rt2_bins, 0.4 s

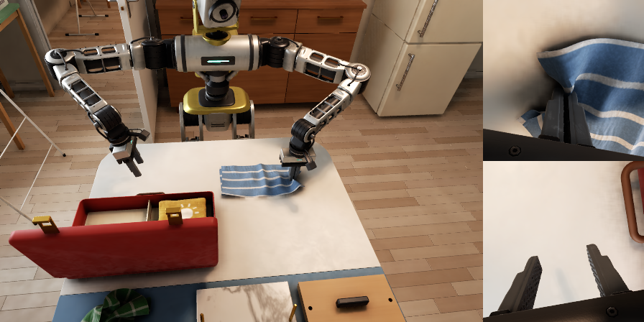R 359 -288 70, 0 24 -97, 100 0 0, 53. L 396 245 14, 0 -2 -100, 0 -100 2, 3. Base. Camera 1170 -54 841, -72 10 -68, 11 99 3

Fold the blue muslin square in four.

0 128 128 128 128 128 128 132 128 127 135 130 130 128 243 128 128 128
